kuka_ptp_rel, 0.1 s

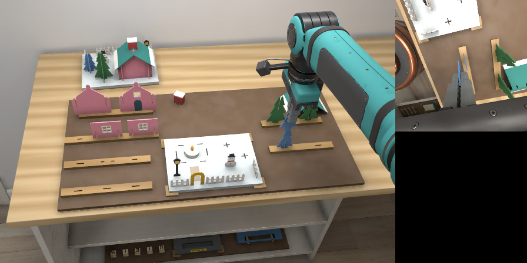R joints -19 1 101 0 78 91, 630 192 143, 0 0 -100, 95 31 0, 2. Camera -108 299 841, 67 10 -73, 18 -98 3

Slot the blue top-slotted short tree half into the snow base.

PTP_REL {A1 -1.91, A2 0.07, A3 0.56, A4 0.00, A5 -0.65, A6 1.91}
GRIP(0.1)
